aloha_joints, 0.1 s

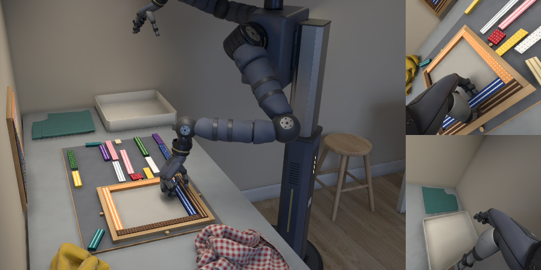R joints 95 12 -71 80 -123 95 -119, 622 5 430, 0 0 -100, 100 0 0, 96, tips 15 -12 123, 21 106 124, 4 106 125, -13 107 122, -28 104 102. L joints -47 21 45 121 34 -78 24, 157 504 36, -29 -23 -93, -63 -69 37, 32, tips 15 -23 125, 23 -70 125, 6 -70 126, -9 -40 65, -21 -39 59. Torso joints 782. Base. Camera -517 1609 804, 43 -81 -40, -88 -47 1
[-0.825, 0.360, 0.779, 2.104, 0.599, -1.364, 0.418, 0.33, 0.015, -0.023, 0.125, 0.023, -0.070, 0.125, 0.006, -0.070, 0.126, -0.009, -0.040, 0.065, -0.021, -0.039, 0.059, 1.651, 0.207, -1.233, 1.395, -2.152, 1.653, -2.074, 1.00, 0.015, -0.012, 0.123, 0.021, 0.106, 0.124, 0.004, 0.106, 0.125, -0.013, 0.107, 0.122, -0.028, 0.104, 0.102, 0.782, 0.000, 0.000, 0.000]

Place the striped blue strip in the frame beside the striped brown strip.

[-0.829, 0.354, 0.776, 2.110, 0.595, -1.363, 0.420, 0.33, 0.015, -0.023, 0.125, 0.023, -0.070, 0.125, 0.006, -0.070, 0.126, -0.009, -0.040, 0.066, -0.021, -0.039, 0.059, 1.651, 0.205, -1.233, 1.392, -2.152, 1.652, -2.075, 1.00, 0.015, -0.012, 0.123, 0.021, 0.106, 0.124, 0.004, 0.106, 0.125, -0.013, 0.107, 0.122, -0.028, 0.104, 0.102, 0.782, 0.000, 0.000, -0.001]
